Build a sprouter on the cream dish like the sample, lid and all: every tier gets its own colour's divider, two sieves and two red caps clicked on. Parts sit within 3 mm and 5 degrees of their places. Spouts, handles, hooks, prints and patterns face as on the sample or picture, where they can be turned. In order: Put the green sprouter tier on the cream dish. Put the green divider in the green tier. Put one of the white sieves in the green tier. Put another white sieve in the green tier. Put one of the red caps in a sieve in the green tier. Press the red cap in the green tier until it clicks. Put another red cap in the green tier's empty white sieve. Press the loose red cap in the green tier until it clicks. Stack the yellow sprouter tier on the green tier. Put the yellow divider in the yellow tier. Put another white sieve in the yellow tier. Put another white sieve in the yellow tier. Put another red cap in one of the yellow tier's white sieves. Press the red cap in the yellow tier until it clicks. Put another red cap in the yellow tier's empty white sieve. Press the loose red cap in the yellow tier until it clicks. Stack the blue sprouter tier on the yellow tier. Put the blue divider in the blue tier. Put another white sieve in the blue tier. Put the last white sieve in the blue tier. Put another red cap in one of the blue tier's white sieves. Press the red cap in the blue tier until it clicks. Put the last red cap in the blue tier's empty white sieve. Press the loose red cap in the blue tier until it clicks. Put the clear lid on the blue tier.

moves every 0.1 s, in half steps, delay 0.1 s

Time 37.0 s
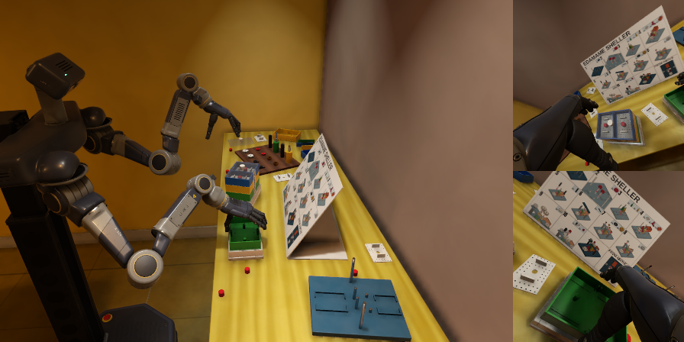C527 R485675494514599504599486508096t515482620i521611622m504613622r487613618l472610598e420658423 L460618558500600500402500482096t515512623i521394624m504394625r488393622l472396602e409630524

R493442515500494500500 L422546463500512500500e449526423
R487428530500488500500 L422548465500512500500e444526428
R482420543500484500500 L431550471502512500500e442520436
R481416551500482500500 L442546475502510502500e443514441
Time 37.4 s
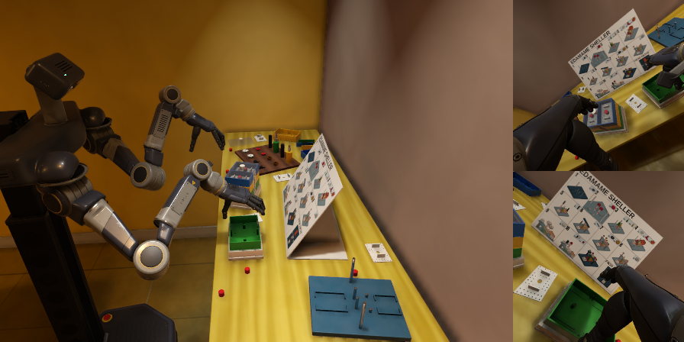C527 R483661500513599506598486515096t515482620i521611622m504613622r487613618l472610598e427649427 L444629550501600500400501491096t515512623i521394624m504394625r488393622l472396602e397636508

R478416555500480500500 L461538483500506502500e454506455
R478416555500480500500 L479528493e468500470
R481422551500480500500 L492514498e485498486
R482432547500482500500 Le497498497
